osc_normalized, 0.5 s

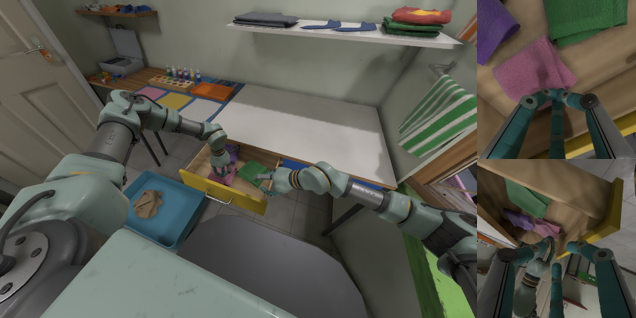R 469 78 781, 16 70 -69, -98 22 0, 37, tips 0 -26 147, 24 13 147, -23 14 147. L 505 275 689, 0 -7 -100, -5 -100 7, 0, tips 0 7 146, 4 -3 148, -6 -2 147. Base. Head 22 48. Camera 99 31 1321, 62 25 -75, 37 -93 0

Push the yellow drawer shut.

[0.000, 0.000, 0.000, 0.000, 0.000, 0.000, 0.47, 0.000, 0.000, 0.000, 0.000, 0.000, 0.000, 0.000, 0.000, 0.000, 0.003, -0.002, 0.005, 0.000, 0.000, 0.000, 1.00, 0.000, 0.108, 0.060, 0.145, -0.080, 0.116, -0.135, -0.072, 0.106, 0.000, 0.000, 0.000, 0.000, 0.000]
